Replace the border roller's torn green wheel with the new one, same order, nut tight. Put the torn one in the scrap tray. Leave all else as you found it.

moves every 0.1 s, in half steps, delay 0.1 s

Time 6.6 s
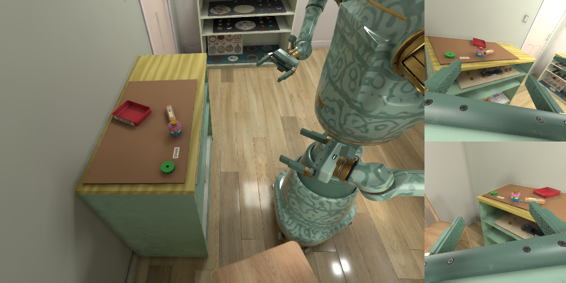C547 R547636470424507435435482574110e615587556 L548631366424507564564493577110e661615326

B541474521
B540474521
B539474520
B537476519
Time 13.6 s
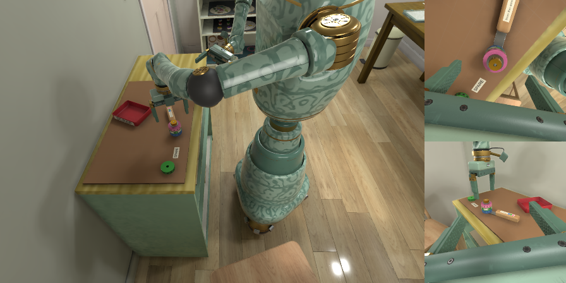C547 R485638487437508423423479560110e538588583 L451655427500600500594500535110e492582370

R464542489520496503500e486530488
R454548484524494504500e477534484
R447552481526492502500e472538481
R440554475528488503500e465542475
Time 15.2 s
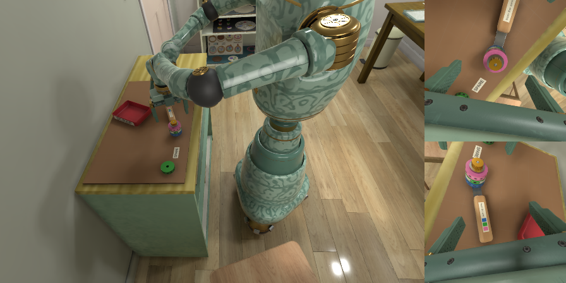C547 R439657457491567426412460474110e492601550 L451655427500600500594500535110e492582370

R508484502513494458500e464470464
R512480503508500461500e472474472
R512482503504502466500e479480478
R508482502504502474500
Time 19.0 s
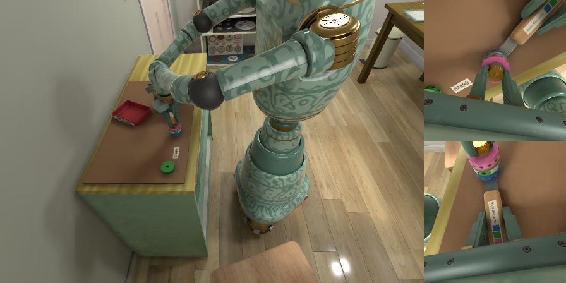C547 R444675451522571433405500469027e483605528 L451665427501600500564499577024e492586373

L500500500498386501500e494482507
L500500500498388500500
L500500500498386500500
L500500500498386500500e496480509
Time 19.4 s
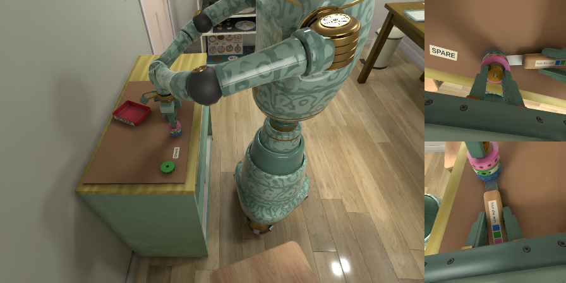C547 R444675451522571433405500470027e483605528 L451665427500600500486500599024e491583374

L500500500498386500500
L500500500498386500500
L500500500498386500500e495478513
L500500500498386500500
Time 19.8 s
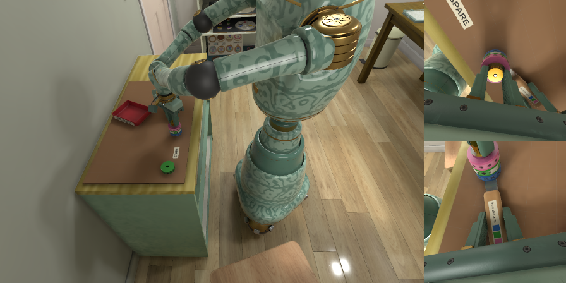C547 R444675451522571433405501470027e483605528 L451665428500600501418500557024e491579375

L500500500498386500500
L500500500498386500500
L500500498498388500500e497476514
L500500498498386500500
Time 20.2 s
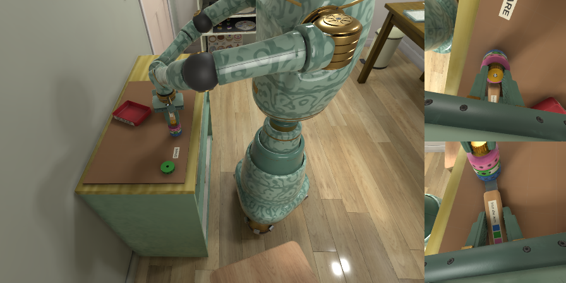C547 R444675450522571433405501470027e483605528 L450664428500600500402500478024e490575377

L500500498498386500500
L500500500500384500500e498492508
L500500500500388500500e500502500
L502500500500388500500
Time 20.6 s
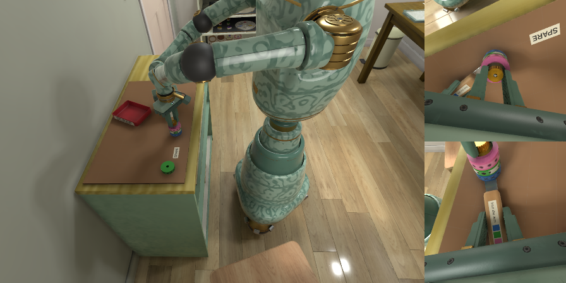C547 R444675450522571433405500470027e483605528 L450664427500600500450500413024e489571380

L502500500500388500500e500500502
L502500500500386500500
L500500500500386500500e500502500
L500500500500388500500e500502498
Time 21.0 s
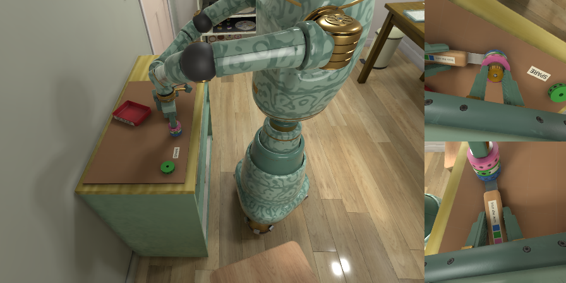C547 R444675450522571433405500469027e483605528 L450664427500600500530500405024e489570380

L500500500500388500500e501504496
L502500500498388500500
L502500500498392500500
L502500500498418501500
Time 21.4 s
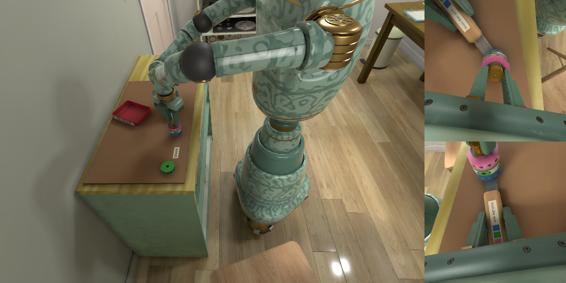C547 R444675450522571433405500469027e483605528 L450664427500600500590500457024e489570380

L500500500500450502510
L500500500500478500500
L500500498500502500500
L502500500500546500500
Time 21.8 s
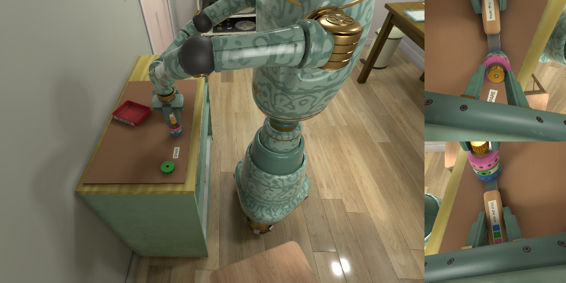C547 R444675450522571433405500469027e483605528 L450665427500600500600500498034e489568382

L502498500500586500500
L502498500500606500500
L502498500500612500500
L502500500500612500500
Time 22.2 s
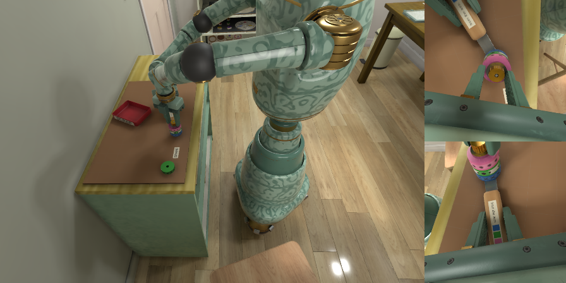C547 R444675450522571433405500469027e483605528 L450664427500600500586500449034e489572379

L500500500500612500500
L500498500502610500500e502516490
L502498500502612500500
L502498500500610500500
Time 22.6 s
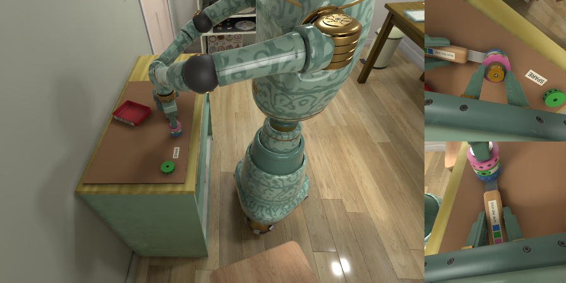C547 R444675450522571433405500469027e483605528 L450664427500600500511500401034e490577376

L502500500500610500500
L502500500500612500500
L502500500500612502500
L500498500500612502500e503512495
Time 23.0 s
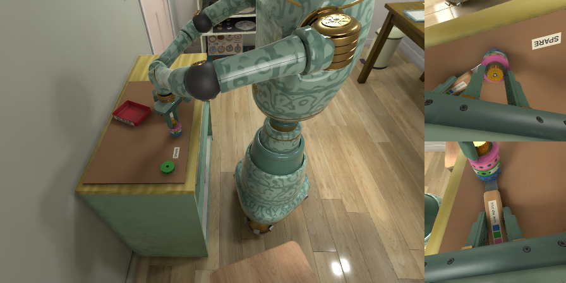C547 R444675450522571433405500469027e483605528 L451665427501600500443500418034e491581375

L500498498500610500500
L500498500500610500500
L502500500500612500500
L502500500500612500500e505512497
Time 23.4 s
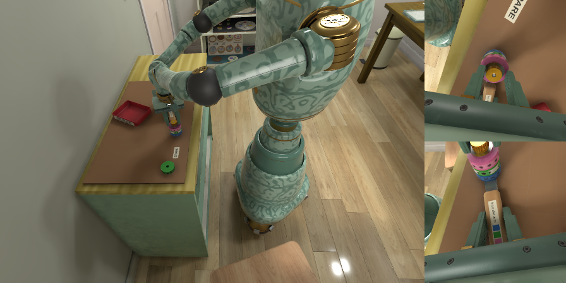C547 R444675450522571433405500469027e483605528 L450664427500600500401500485034e492584373

L502498500500614500500
L502498500500612500500
L500500500502610500500
L500500500502610500500
